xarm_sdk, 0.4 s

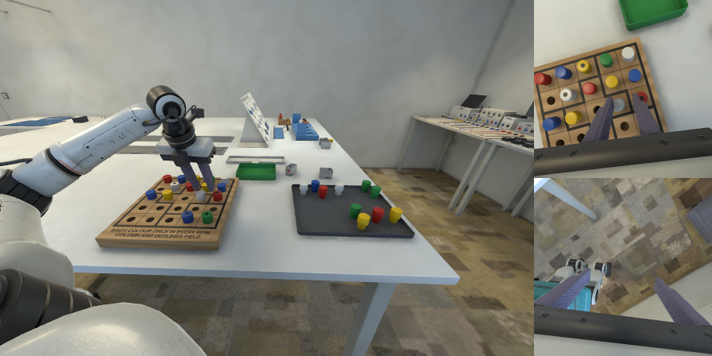R 327 -338 275, 0 0 -100, 0 -100 0, 128. L 367 563 78, 28 20 -94, 57 -82 0, 38. Base. Head 45 28. Camera 134 65 375, 63 62 -46, 70 -71 0
right.set_servo_cartesian([327.0, -338.4, 275.0, 180.0, -0.1, 0.0])
right.set_gripper_position(850)
left.set_servo_cartesian([367.4, 562.6, 78.2, 179.9, -20.1, 34.9])
left.set_gripper_position(252)
base.move(0.0, 0.0, 0.0)
head.move(44.6, 27.7)

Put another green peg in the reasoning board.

right.set_servo_cartesian([327.5, -338.7, 274.7, 180.0, 0.0, 0.0])
left.set_servo_cartesian([431.9, 480.3, 91.5, 180.0, -20.1, 28.9])
